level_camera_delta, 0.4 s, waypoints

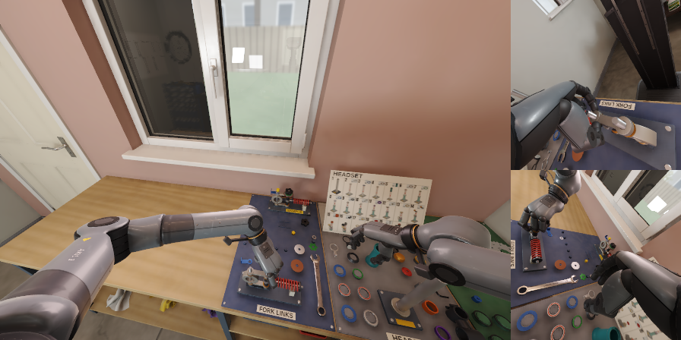R 331 499 275, 0 100 0, -53 -1 85, 39, tips 17 19 124, 26 74 125, 6 75 125, -15 74 121. L 44 630 266, 10 99 -1, -59 7 81, 8, tips 17 -29 107, 25 -63 109, 6 -45 64, -14 -43 56. Base. Camera 729, 0 58 81, 100 0 0

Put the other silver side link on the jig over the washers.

R500500500500500500501t500500500i500501500m500499500r500500500 L500506500500500500492t504480491i498519487m500500500r500500500 B500500500
